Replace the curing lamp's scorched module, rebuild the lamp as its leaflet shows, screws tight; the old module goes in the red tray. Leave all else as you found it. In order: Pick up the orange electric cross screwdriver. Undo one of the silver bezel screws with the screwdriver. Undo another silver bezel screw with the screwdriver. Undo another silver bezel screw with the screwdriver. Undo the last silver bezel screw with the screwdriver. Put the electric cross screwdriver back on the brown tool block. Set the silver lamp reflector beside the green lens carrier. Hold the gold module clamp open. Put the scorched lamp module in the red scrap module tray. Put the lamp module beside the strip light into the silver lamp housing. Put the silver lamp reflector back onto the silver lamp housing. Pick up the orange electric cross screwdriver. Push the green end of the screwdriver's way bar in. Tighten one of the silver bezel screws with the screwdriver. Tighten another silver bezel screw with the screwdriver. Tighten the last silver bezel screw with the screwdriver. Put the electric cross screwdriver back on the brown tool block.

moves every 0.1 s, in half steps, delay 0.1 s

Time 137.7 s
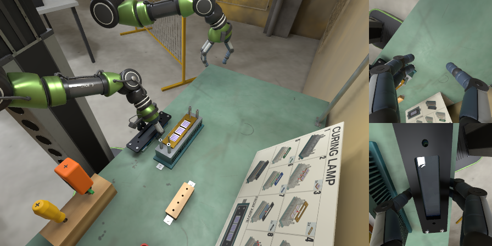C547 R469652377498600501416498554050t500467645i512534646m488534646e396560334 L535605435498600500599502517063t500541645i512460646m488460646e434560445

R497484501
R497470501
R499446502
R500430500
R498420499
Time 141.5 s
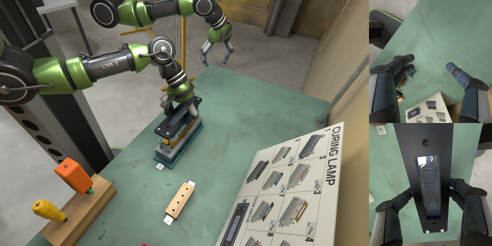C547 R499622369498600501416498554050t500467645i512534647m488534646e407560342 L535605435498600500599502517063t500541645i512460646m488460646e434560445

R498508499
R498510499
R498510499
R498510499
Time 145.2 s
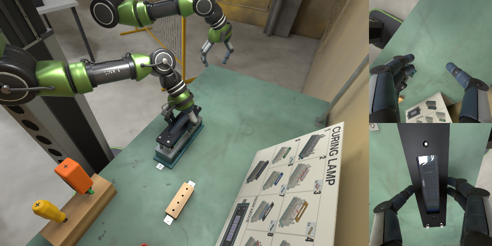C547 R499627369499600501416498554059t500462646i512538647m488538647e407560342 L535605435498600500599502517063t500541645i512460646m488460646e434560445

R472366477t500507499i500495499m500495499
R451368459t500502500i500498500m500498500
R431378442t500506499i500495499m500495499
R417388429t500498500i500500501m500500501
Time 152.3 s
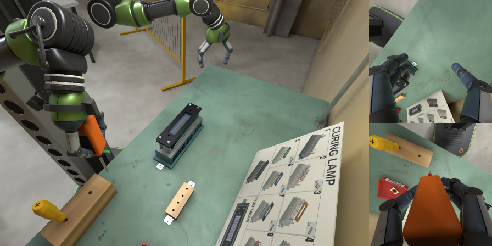C547 R452591322498600500491500600036t500474644i512527646m488527646e367554338 L531604430500600495599501517087t500552645i512448647m488449646e430560446

R579482559501396498500 L402484415460496488500
R577482559501396498500 L401484415454494486500
R580482557503396499500 L404484416451494487500
R583482559503396499500 L409486420451494487500
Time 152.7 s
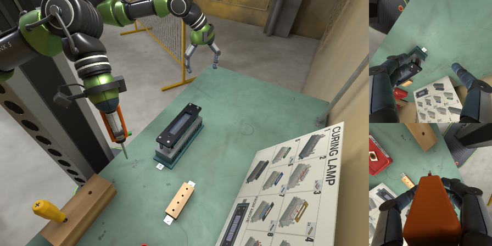C547 R464589332498600499440499580036t500474644i512527646m488527646e372556335 L517602416508596473598498520087t500552645i512448647m488449646e413560450

R590480563501398496500 L414486424449494489500
R595480567501400496500 L416488426449494489500
R590480563501416496500 L417488429449496489500
R576482554501434498500 L417488429449496489500
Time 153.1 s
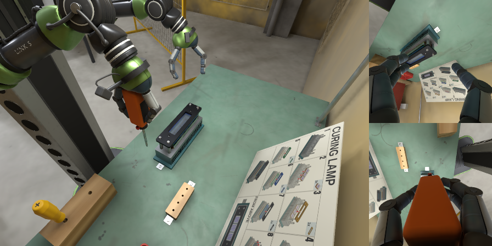C547 R478586342499600499408499539036t500474644i512527646m488527646e382558336 L504600404515585450597497524087t500552645i512448647m488449646e397556457

R551486535501460498500 L417490429449496489500
R527492520 L416490426451494489500
L419490427453496490500
L421490430457496489500
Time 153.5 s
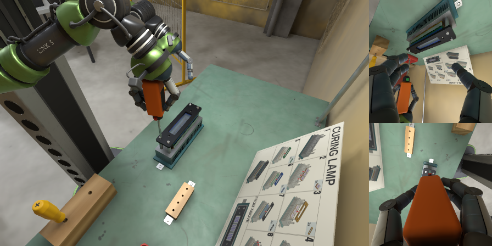C547 R484585346499600499402499522036t500474644i512527646m488527646e388559337 L492598392522569431596497528087t500552645i512448647m488449646e388551467

L424490433461498491500
L426490434463498491500
Rt500521493i500480494m500480494 L429490435464500494500
L433490432466500494500
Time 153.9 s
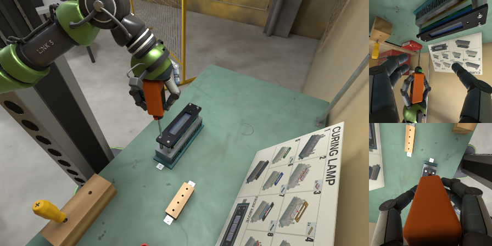C547 R484585346499600499402500522036t500474644i512527646m488527646e388559337 L481597381526553419595498530087t500552645i512448647m488449646e391548481

L433488424468500493500
L441488414472500495500
L464486403479500495500
L486490400
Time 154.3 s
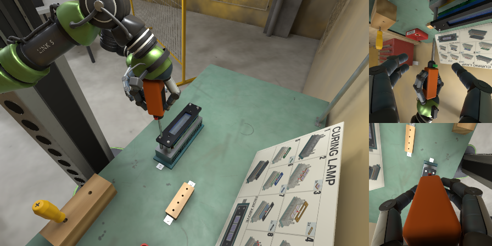C547 R484585346500600499402500522036t500474644i512527646m488527646e388559337 L472595369527540412595500530087t500552645i512448647m488449646e406549488

L503494408
L509496420
L505498438
L499498453
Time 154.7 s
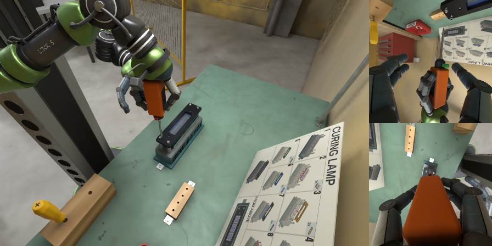C547 R484585346499600499402500522036t500474644i512527646m488527646e388559337 L473594356528537411595500530087t500552645i512448647m488449646e413554479

L494498462
L492498468
L493498478
L495498485t500500501
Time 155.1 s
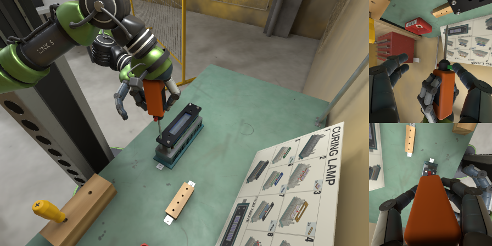C547 R484585346499600499402500522036t500474644i512527646m488527646e388559337 L473594350528537412595500530087t500553645i512448647m488449646e416556475

hold
hold
hold
L500498519t500498500
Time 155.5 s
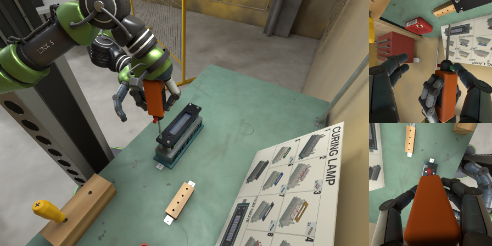C547 R484585346500600499402500522036t500473644i512527646m488526647e388559337 L473594350528537412595500530089t500555646i512448647m488449646e416556475

L503498541
L495498575
L489500600
L496502619506500500500
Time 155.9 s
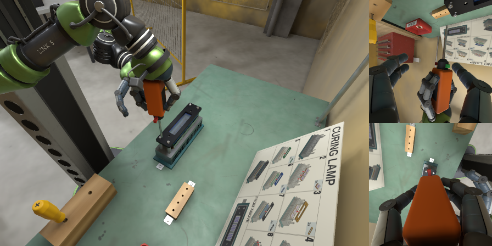C547 R485585346499600499402500522036t500474644i512527646m488526646e388559337 L472594358528538412595500530087t500553646i512448647m488449646e412553482

L514506624512500502500
R497498501500504500500 L535506607520500505500
R497498501500508500500 L549506589523500506500
R497498501501512498500 L558504571526502505500
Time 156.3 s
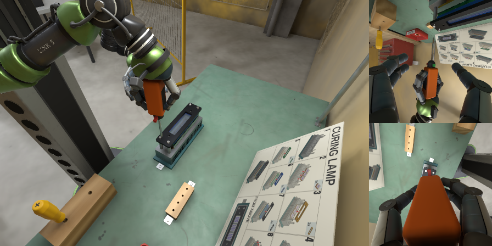C547 R484585347499600499403500523036t500474644i512527646m488526646e388559337 L476596376526546415595500530087t500553646i512448647m488449646e397548486

R497500503501518498500 L562504564527502503500
R495500507500522500500 L564504560528502504500
R495500509500526500500 L564504560532502505500
R496500511500530500500 L569504564538504507500
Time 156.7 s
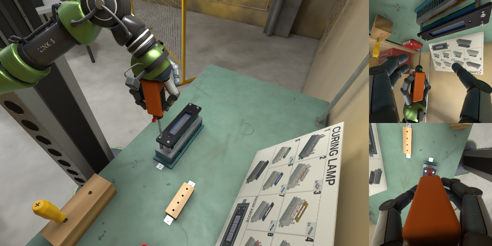C547 R484585347500600499406500534036t500474644i512527646m488526646e389560336 L486597386525559423596498529087t500553646i512448647m488449646e387548474

R495502513500536500500 L573506570542506508500
R495502513500542500500 L576506573547508510500
R494502511500544500500 L577508576549508511500
R494504511500544500500 L579508576551506511500
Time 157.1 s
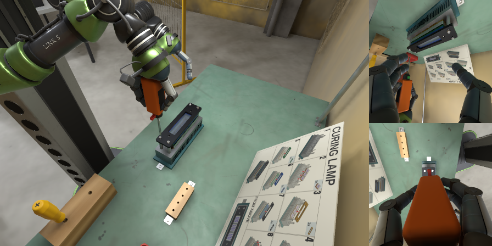C547 R483586349500600500415500552036t500474644i512527646m488526646e391560336 L498599397519576438597497526087t500553646i512448647m488449646e391553461

R495506509500542500500 L579508576550506513500
R494510511500532500500 L581508577550506513500
R495516509500520500500 L581510579550506513500
R495518509 L584510580550506513500
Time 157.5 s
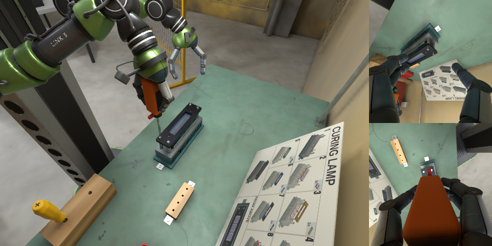C547 R483588351500600500426500567036t500474644i512527646m488526646e393560336 L510601410511591459598498522087t500553646i512448647m488449646e404558453

L587510583552506514500
R495504502500502500500 L594510588550506513500
L599512594549506513500
L592512589540504512500
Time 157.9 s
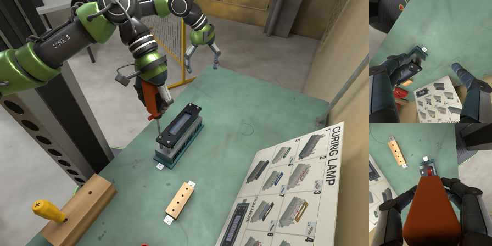C547 R482590351499600500427500569036t500474644i512527646m488526646e392560336 L524603424503599484598500518087t500553646i512448647m488449646e422560448

L579510578533504509500
L555506555521502505500
hold
L512500515
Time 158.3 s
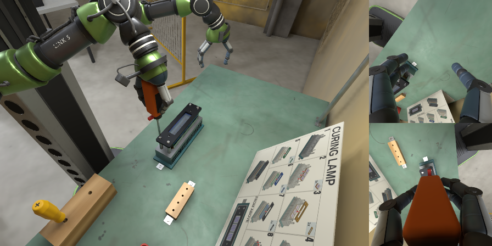C547 R483590351499600500427500569036t500474644i512527646m488526646e392560336 L535605434498600498599502516087t500553646i512448647m488449646e433560446

hold
Rt500520494i500480493m500480493
hold
L498498499
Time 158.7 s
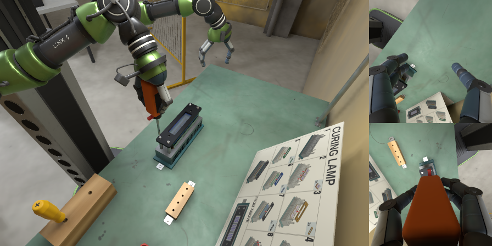C547 R482590351499600500427500569036t500473645i512526646m488526646e392560336 L535605435498600499599502516087t500553646i512448647m488449646e434560446

hold
hold
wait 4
L497500501
hold
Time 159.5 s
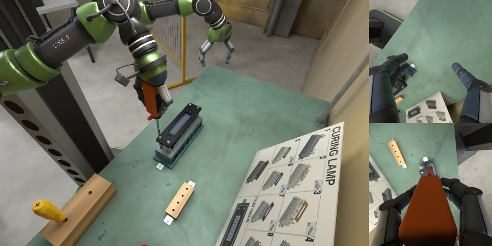C547 R482590351499600500427500569036t500473645i512526646m488526646e392560336 L535605435498600499599502517087t500553646i512448647m488449646e434560446

hold
R502500501
R504502501
R504506501
R500510500
R497516501
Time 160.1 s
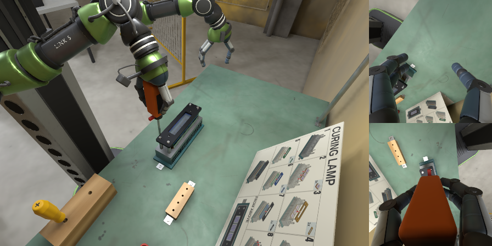C547 R483591351499600500427500569036t500473645i512526646m488526646e393560336 L535605435498600499599502517087t500553646i512448647m488449646e434560446

R497520501
R497516501
hold
Rt500522493i500482495m500482494
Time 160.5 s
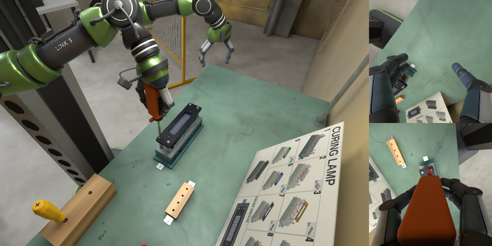C547 R483592351500600500427500569036t500473645i512525646m488525646e392560336 L535605435499600499599502517087t500553646i512448647m488449646e434560446

hold
hold
L498498499
hold
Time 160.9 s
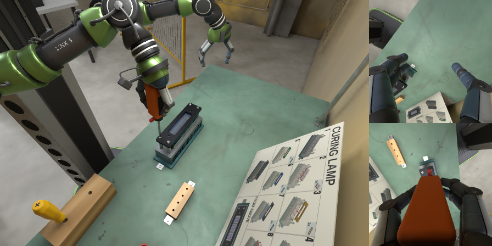C547 R483592351500600500427500569036t500473645i512526646m488526646e393560336 L535605435498600499599502517087t500553646i512448647m488449646e434560446

hold
R496512499
hold
hold
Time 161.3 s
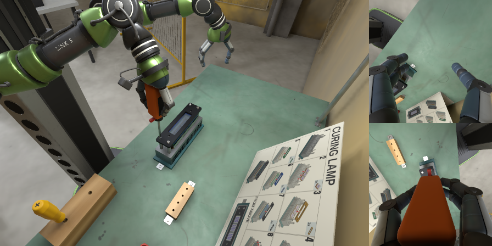C547 R483592351500600500427500569036t500473645i512526646m488526646e393560336 L535605435499600499599502517087t500553646i512448647m488449646e434560446

hold
R496512499
hold
hold
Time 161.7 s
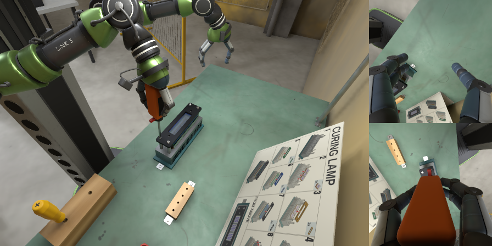C547 R483593351500600500427500569036t500473645i512526646m488526646e393560336 L535605435499600499599502517087t500553646i512448647m488449646e434560446

R494512498
hold
hold
R496512501
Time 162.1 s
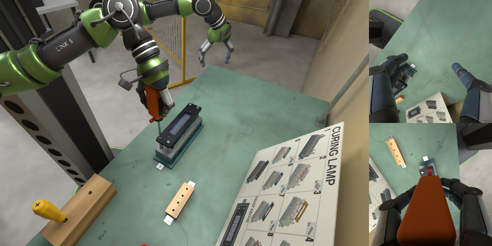C547 R483593351500600500427500569036t500473645i512526646m488526646e392560336 L535605435499600499599502517087t500553646i512448647m488449646e434560446

hold
hold
hold
hold
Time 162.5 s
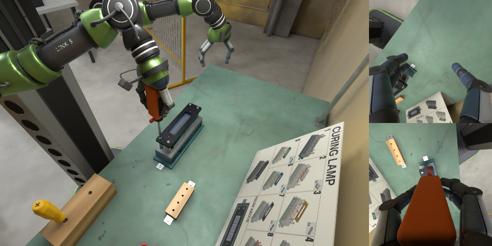C547 R483593351500600500427500569036t500473645i512526646m488526646e392560336 L535605435499600499599502517087t500553646i512448647m488449646e434560446

hold
R496512499
hold
hold
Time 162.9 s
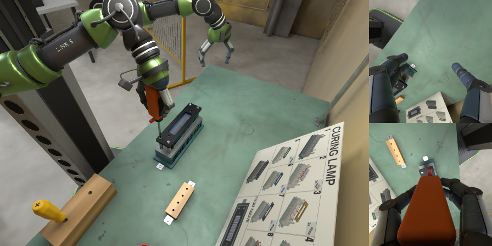C547 R483593351500600500427500569036t500473645i512526646m488526646e392560336 L535605435499600499599502517087t500553646i512448647m488449646e434560446

hold
hold
R496510499
hold
